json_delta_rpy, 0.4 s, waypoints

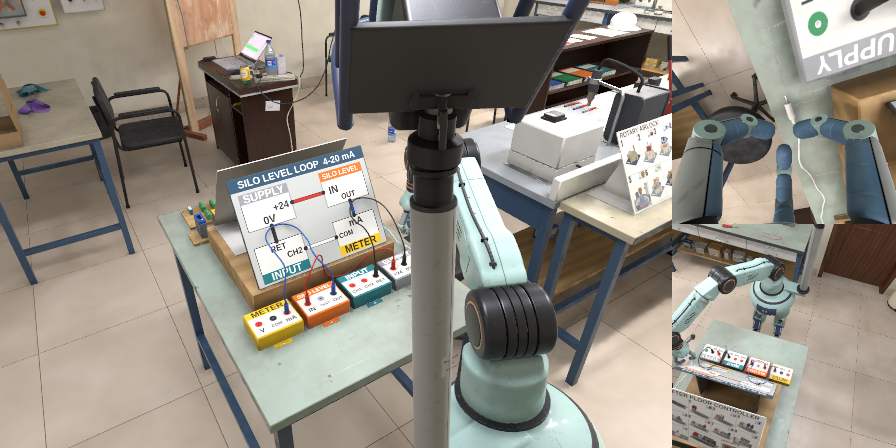R 579 -302 75, -1 1 -100, 74 67 0, 23, tips 0 -19 133, 17 10 133, -17 10 132. Base. Camera -372 534 907, 73 -42 -54, -52 -86 -2

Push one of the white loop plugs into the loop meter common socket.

{"arm": {"position": {"x": 16.1, "y": 4.6, "z": -17.5}, "rotation": {"roll": -0.7, "pitch": 0.2, "yaw": -1.0}, "thumb": {"thumb_x": 0.0, "thumb_y": -0.2, "thumb_z": 0.1}, "index": {"index_x": 0.2, "index_y": 0.1, "index_z": 0.1}, "middle": {"middle_x": -0.2, "middle_y": 0.1, "middle_z": 0.1}}, "base": {"forward": -0.1, "left": 0.2, "turn_left": 0.0}}
